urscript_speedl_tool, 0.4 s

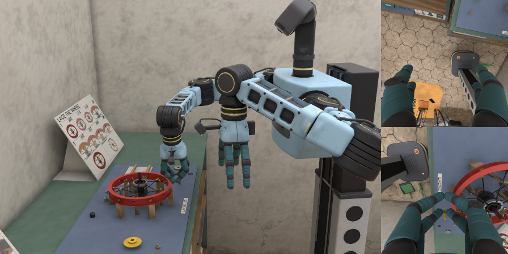R -59 546 1211, 5 98 20, -100 4 2, 0, tips 19 -7 130, 19 7 130, -19 11 131, -19 -11 131. L 94 390 888, 0 100 0, -8 0 100, 112, tips 19 66 131, 19 -66 131, -19 -66 131, -19 66 131. Base. Camera 683, -1 30 95, 100 2 0

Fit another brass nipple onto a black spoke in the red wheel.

speedl(in_tool([0.072, 0.013, -0.002, -0.53, -0.37, -1.54]), a=5) # right
rq_move(255) # right
set_thumb([0.000, 0.000, 0.000]) # right
set_index([0.000, 0.000, 0.000]) # right
set_middle([0.000, 0.000, 0.000]) # right
set_ring([0.000, 0.000, 0.000]) # right
speedl(in_tool([0.000, 0.000, 0.000, 0.00, 0.00, 0.00]), a=5) # left
rq_move(0) # left
set_thumb([0.000, 0.000, 0.000]) # left
set_index([0.000, 0.000, 0.000]) # left
set_middle([0.000, 0.000, 0.000]) # left
set_ring([0.000, 0.000, 0.000]) # left
set_base([0.000, 0.000, 0.000])
